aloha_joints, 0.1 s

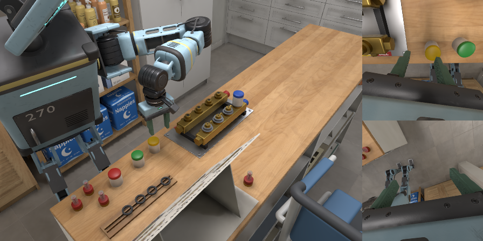R joints 40 133 6 116 -42 92 -157, 307 -394 345, 0 0 -100, 0 -100 0, 110. L joints 129 66 -104 139 -86 86 68, 336 266 97, 0 1 -100, -6 -100 -1, 52. Torso joints 437. Base. Camera 989 -93 763, -62 43 -65, 59 80 -3
[2.248, 1.158, -1.824, 2.419, -1.499, 1.497, 1.183, 0.47, 0.697, 2.315, 0.105, 2.028, -0.735, 1.610, -2.742, 1.00, 0.437, 0.000, 0.000, 0.000]

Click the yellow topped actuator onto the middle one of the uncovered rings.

[2.202, 1.083, -1.828, 2.432, -1.540, 1.456, 1.273, 0.47, 0.698, 2.316, 0.106, 2.030, -0.733, 1.609, -2.740, 1.00, 0.437, 0.000, 0.000, 0.000]
